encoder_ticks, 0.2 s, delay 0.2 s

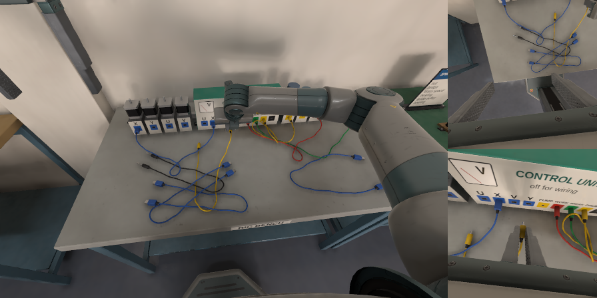R joints 80 29 -88 108 -129 85 82, 686 -102 80, 50 -2 -87, -4 -100 0, 13. L joints 141 48 -107 113 129 -98 62, 455 257 423, 0 0 -100, 0 -100 0, 128. Torso joints 728. Base. Camera 133 -8 590, 65 -8 -75, -12 -99 0
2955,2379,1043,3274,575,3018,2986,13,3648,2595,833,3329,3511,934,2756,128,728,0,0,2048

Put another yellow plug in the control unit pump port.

2940,2432,1035,3192,576,2910,2864,0,3646,2596,832,3331,3509,936,2757,128,729,0,0,2048
